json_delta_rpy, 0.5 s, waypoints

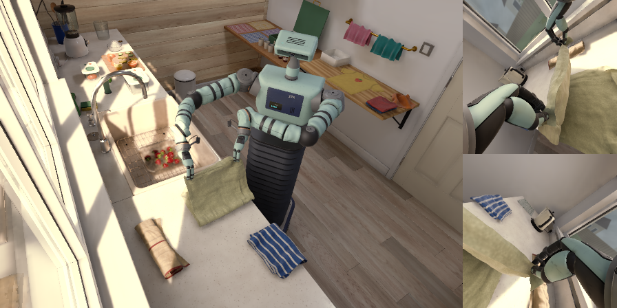R 659 -238 1099, 22 11 -97, 72 66 24, 0, tips 14 37 103, 19 47 105, 3 44 104. L 462 -98 1098, 12 3 -99, -97 -21 -12, 0, tips 14 -37 103, 17 -48 105, 4 -45 104. Base. Camera 1442 237 2063, -70 -26 -67, -39 92 6

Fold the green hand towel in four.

{"right": {"position": {"x": 2.3, "y": 15.0, "z": 103.1}, "rotation": {"roll": 3.0, "pitch": -5.9, "yaw": -2.3}, "thumb": {"thumb_x": 1.0, "thumb_y": 15.0, "thumb_z": -7.0}, "index": {"index_x": -1.7, "index_y": -12.4, "index_z": -5.3}, "middle": {"middle_x": 0.6, "middle_y": -3.0, "middle_z": -1.4}}, "left": {"position": {"x": 3.0, "y": 17.9, "z": 102.2}, "rotation": {"roll": 0.6, "pitch": -2.7, "yaw": -0.9}, "thumb": {"thumb_x": 1.0, "thumb_y": -13.8, "thumb_z": -6.2}, "index": {"index_x": -0.7, "index_y": 13.1, "index_z": -5.4}, "middle": {"middle_x": -0.6, "middle_y": 2.6, "middle_z": -1.6}}}
